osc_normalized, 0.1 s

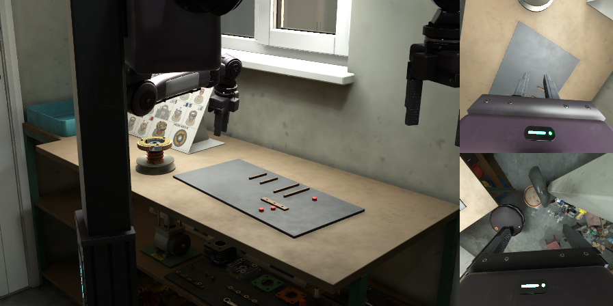R 343 -495 1227, 0 0 -100, 0 -100 0, 110. L 311 458 968, -5 18 -98, 73 68 9, 30. Base. Camera -236 -1201 1466, 31 90 -31, 94 -33 0

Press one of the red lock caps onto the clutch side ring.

[0.000, 0.000, 0.000, 0.000, 0.000, 0.000, -1.00, 0.046, -0.137, -0.037, -0.008, 0.021, -0.202, 0.46, 0.000, 0.000, 0.000]
